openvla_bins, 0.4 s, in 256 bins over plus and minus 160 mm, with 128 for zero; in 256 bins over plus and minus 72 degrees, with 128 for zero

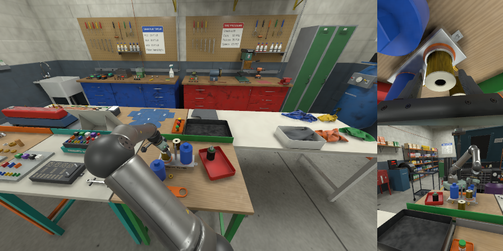R -151 170 816, 23 65 73, -74 -37 56, 74. Base. Camera 694, 0 -84 -55

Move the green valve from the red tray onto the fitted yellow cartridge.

128 119 122 128 128 128 172 128 128 128
